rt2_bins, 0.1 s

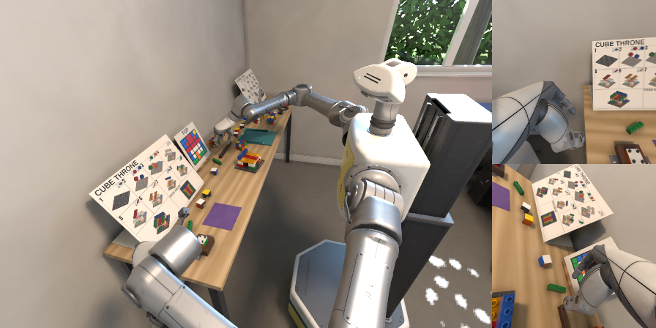R 709 -244 130, 18 -13 -98, 73 68 5, 24, tips 14 23 134, 17 79 135, 7 47 80, -11 43 71. L 599 431 163, 16 -47 -87, -94 -34 1, 25, tips 14 -22 134, 16 -79 136, 7 -47 80, -11 -43 71. Base. Camera 225 706 711, 29 -77 -56, -95 -31 -7

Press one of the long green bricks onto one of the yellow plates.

0 134 129 126 127 127 142 197 128 128 128 128 128 128 128 128 128 128 128 128 128 128 128 128 128 128 193 128 128 128 128 128 128 128 128 128 128 128 128 128 128 128
